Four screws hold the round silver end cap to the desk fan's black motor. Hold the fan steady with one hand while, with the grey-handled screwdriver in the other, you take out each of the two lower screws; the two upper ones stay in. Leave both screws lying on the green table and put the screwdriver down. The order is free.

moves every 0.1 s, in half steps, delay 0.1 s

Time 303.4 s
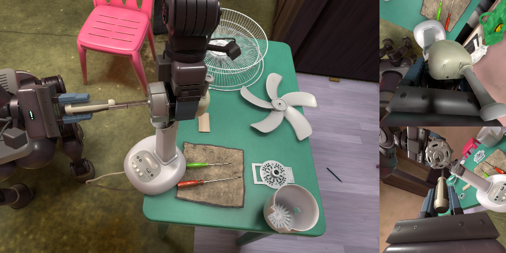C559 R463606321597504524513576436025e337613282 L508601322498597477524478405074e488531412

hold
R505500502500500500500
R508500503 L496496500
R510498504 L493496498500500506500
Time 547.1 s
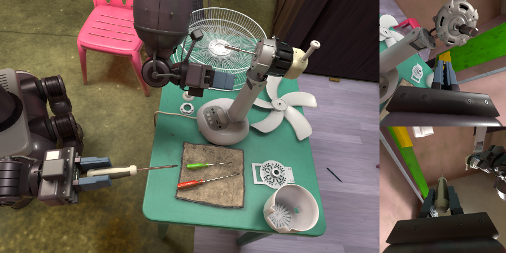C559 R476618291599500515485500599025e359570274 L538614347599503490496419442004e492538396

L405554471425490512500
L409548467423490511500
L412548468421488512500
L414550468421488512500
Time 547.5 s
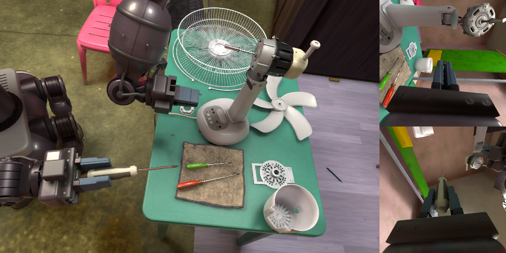C559 R476618291599500515485500599025e358570273 L519625342600507495506401490004e494549387

L426552471421488512500
L439552477423490511500
L462556485423490511500e491560488
L481562490421490512500e490556497
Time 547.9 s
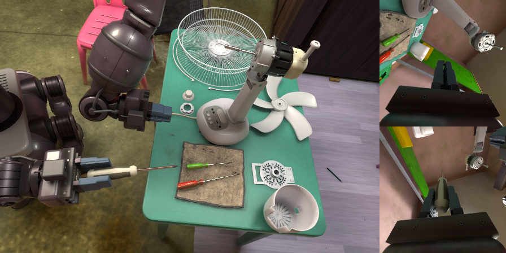C559 R476618291599500515485500599025e358570273 L503635336599513498513412545004e493564381

L498566494421488512500
L506566498421488512500
L508566499421490512500
L508568499425490511500
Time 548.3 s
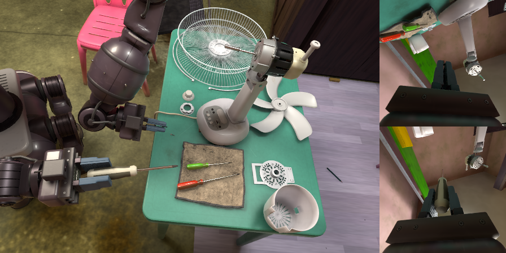C559 R476618291599500515485500599025e358570273 L501648334598519497512451586004e491575382

L513576499437492510500
L516582498452494508500
L516570498474496504500
L513554499490500502500
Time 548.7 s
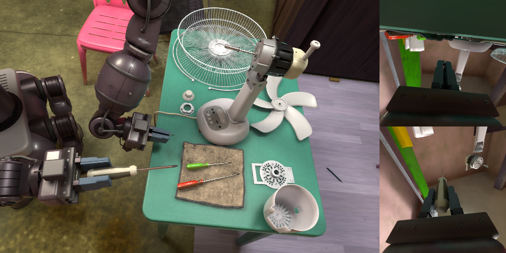C559 R476618291599500515485500599025e358570273 L504664334597523493508496600004e487587385

L508536499
L503522501500500500500e494512490
L500510500
hold
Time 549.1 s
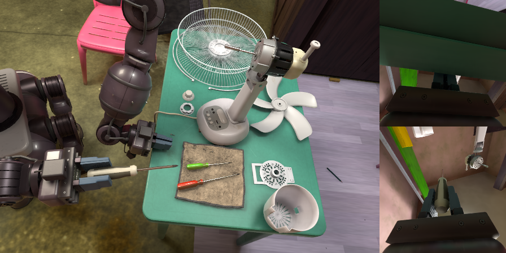C559 R476618291599500515485500599025e358570273 L506673334597524492508501600004e485593384

hold
hold
L500500500500500500512
hold
hold
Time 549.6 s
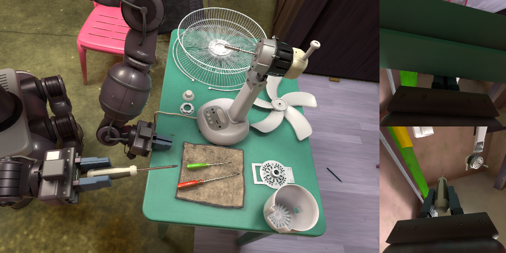C559 R476618291599500515485500599025e358570273 L506673334597523492508500600004e485593383

hold
hold
hold
L497486499
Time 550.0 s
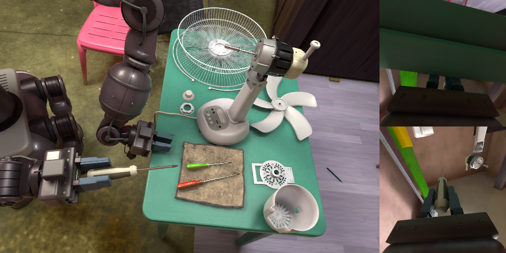C559 R476618291599500515485500599025e358570273 L506673334597523492508500600016e485593383

L491460499
L485434512501502502540
L477420533503506507500
L469432564505514513500
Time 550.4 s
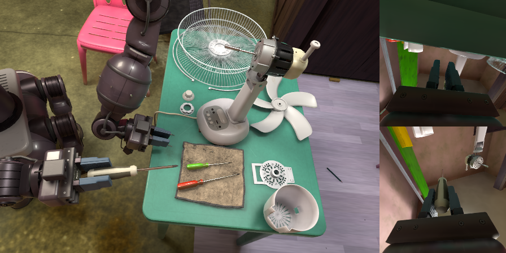C559 R476618291599500515485500599025e359570273 L504664335597525491509500600016e487588385

L463462592507520519500
L461486612509524522500e513428581
L462492616510524524500e506426579
L460492617510524524500e499426580
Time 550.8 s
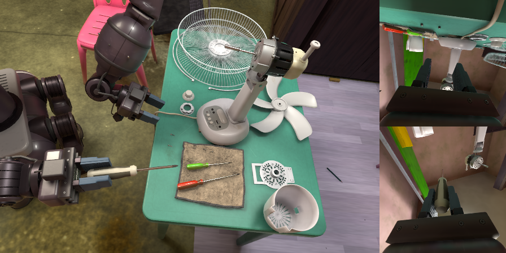C559 R476618291599500515485500599025e358571273 L496656354590539479524497597055e491572400

L460492617508524527500e491428579
L459494618508524527500e488424574
L460492617510524524500e486424562
L459492613510524524500e479430556
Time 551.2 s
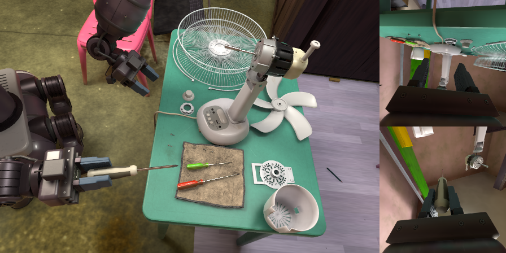C559 R476618291599500515485500599025e358570273 L487654378577556468541497591056e490557417

L461492608509522522500
L468492592508520520500
L476494570506516515500
L485498543504508509500
